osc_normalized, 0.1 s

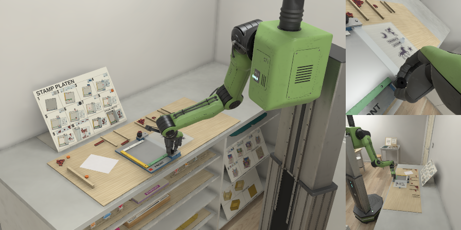R 243 -431 53, 1 -2 -100, -71 -71 1, 25, tips 16 27 124, 25 67 127, 6 67 125, -10 43 56. Base. Camera 803 946 1067, -33 -81 -49, -93 37 2

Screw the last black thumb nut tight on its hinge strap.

[0.000, 0.000, 0.000, 0.080, 0.037, 0.309, 0.41, 0.003, 0.007, 0.000, -0.006, 0.015, -0.006, 0.000, 0.000, 0.000, 0.000, -0.007, 0.012, 0.000, 0.000, 0.000]
